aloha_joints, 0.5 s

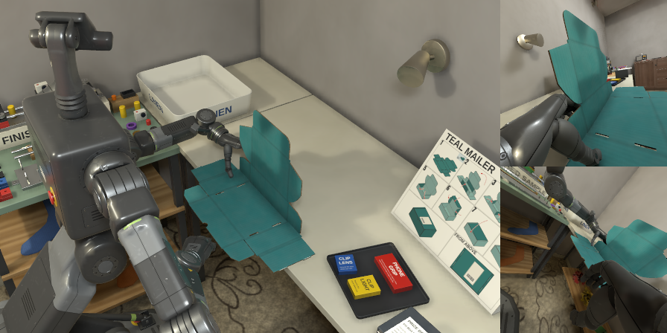R joints 1 68 -66 136 -30 -24 62, 206 -121 760, 22 27 -94, 60 72 34, 56, tips 15 11 124, 21 82 126, 4 82 126, -12 82 122, -27 84 109. L joints 29 18 -6 65 90 -77 -55, 505 138 787, -12 -66 -74, -61 64 -47, 77, tips 19 -2 125, 21 -93 125, 4 -94 125, -12 -95 122, -28 -95 107. Torso joints 285. Base. Camera -191 -1135 1894, 39 69 -60, 86 -51 -2
[0.499, 0.311, -0.103, 1.131, 1.570, -1.343, -0.961, 0.80, 0.019, -0.002, 0.125, 0.021, -0.093, 0.125, 0.004, -0.094, 0.125, -0.012, -0.095, 0.122, -0.028, -0.095, 0.107, 0.017, 1.194, -1.151, 2.370, -0.516, -0.419, 1.081, 0.58, 0.015, 0.011, 0.124, 0.021, 0.082, 0.126, 0.004, 0.082, 0.126, -0.012, 0.082, 0.122, -0.027, 0.084, 0.109, 0.285, 0.000, 0.000, 0.000]

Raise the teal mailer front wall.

[0.489, 0.294, -0.096, 1.087, 1.579, -1.337, -1.035, 0.93, -0.006, 0.010, 0.117, 0.022, -0.094, 0.125, 0.004, -0.094, 0.125, -0.012, -0.095, 0.122, -0.028, -0.095, 0.106, -0.119, 1.145, -1.104, 2.284, -0.727, -0.366, 1.189, 0.58, 0.015, 0.012, 0.124, 0.021, 0.083, 0.126, 0.004, 0.082, 0.126, -0.012, 0.082, 0.122, -0.028, 0.084, 0.109, 0.284, 0.000, 0.000, 0.000]
